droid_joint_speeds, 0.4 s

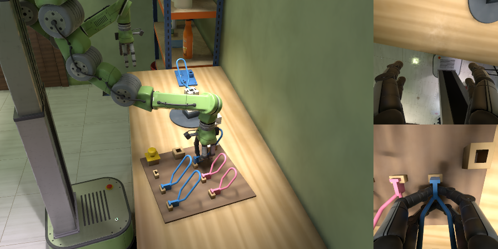R joints 26 17 27 47 142 113 26, 515 -419 851, -4 0 -100, -2 100 0, 2, tips 19 -9 144, 18 8 144, -18 6 145, -18 -4 145. L joints -2 -60 91 87 107 163 -161, 341 187 1045, 0 0 -100, 0 -100 0, 126, tips 18 74 147, 18 -74 147, -18 -74 147, -18 74 147. Torso joints 809. Base. Camera 102 -1337 1737, 28 76 -59, 94 -33 1

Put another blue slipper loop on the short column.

[0.00, -0.04, 0.09, 0.04, -0.07, 0.14, -0.08, 1.00, 0.000, 0.000, 0.000, 0.000, 0.000, 0.000, 0.000, 0.000, 0.000, 0.000, 0.000, 0.000, 0.00, 0.00, 0.00, 0.00, 0.00, 0.00, 0.00, 0.00, 0.000, 0.000, 0.000, 0.000, 0.000, 0.000, 0.000, 0.000, 0.000, 0.000, 0.000, 0.000, 0.000, 0.000, 0.000, 0.000]
